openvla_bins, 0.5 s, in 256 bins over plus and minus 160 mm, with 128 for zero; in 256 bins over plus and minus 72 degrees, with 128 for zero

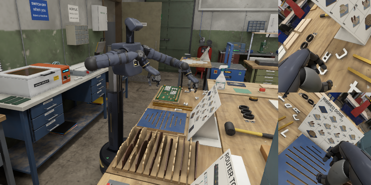R 102 -56 1352, -2 95 32, 98 9 -19, 19, tips 15 23 125, 15 71 125, 6 44 74, -10 40 66, -21 39 59. L 456 -14 1667, 0 95 30, -71 -21 67, 17, tips 15 -24 124, 15 -69 125, 6 -43 74, -10 -40 66, -22 -39 60. Base. Camera 653, 2 -95 -32

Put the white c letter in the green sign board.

128 128 128 128 128 128 52 128 128 128 128 128 128 128 128 128 128 128 128 128 128 128 150 204 76 127 127 127 45 128 128 128 128 128 128 128 128 128 128 128 128 128 128 128 128 128 128
